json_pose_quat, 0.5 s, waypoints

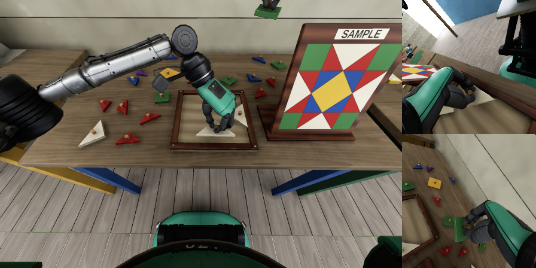R 650 -182 303, 0 -1 -100, 87 50 -1, 4, tips 15 36 124, 24 54 125, 6 58 125, -10 42 57, -22 41 53. L 412 -44 81, 1 0 -100, 54 84 0, 4, tips 15 -37 125, 24 -55 126, 7 -57 126, -10 -42 57, -22 -41 53. Base. Head 0 44. Camera 171 0 404, 55 0 -83, 0 -100 0
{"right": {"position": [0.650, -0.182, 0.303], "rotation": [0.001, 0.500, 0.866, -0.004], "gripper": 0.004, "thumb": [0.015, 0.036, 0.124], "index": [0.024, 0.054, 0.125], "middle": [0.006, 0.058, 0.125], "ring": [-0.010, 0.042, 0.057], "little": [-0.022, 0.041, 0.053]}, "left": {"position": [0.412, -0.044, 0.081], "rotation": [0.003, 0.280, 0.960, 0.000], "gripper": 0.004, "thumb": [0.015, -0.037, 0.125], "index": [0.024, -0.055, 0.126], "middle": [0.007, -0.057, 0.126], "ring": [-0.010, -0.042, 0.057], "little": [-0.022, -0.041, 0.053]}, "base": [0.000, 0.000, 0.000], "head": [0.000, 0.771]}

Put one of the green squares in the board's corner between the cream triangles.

{"right": {"gripper": 0.000, "thumb": [0.014, 0.043, 0.122], "index": [0.023, 0.052, 0.124], "middle": [0.006, 0.053, 0.123], "ring": [-0.011, 0.042, 0.057], "little": [-0.021, 0.040, 0.053]}, "left": {"position": [0.408, -0.045, 0.077], "rotation": [0.001, 0.290, 0.957, 0.000], "gripper": 0.000, "thumb": [0.016, -0.044, 0.122], "index": [0.024, -0.052, 0.125], "middle": [0.006, -0.052, 0.123], "little": [-0.021, -0.041, 0.053]}}
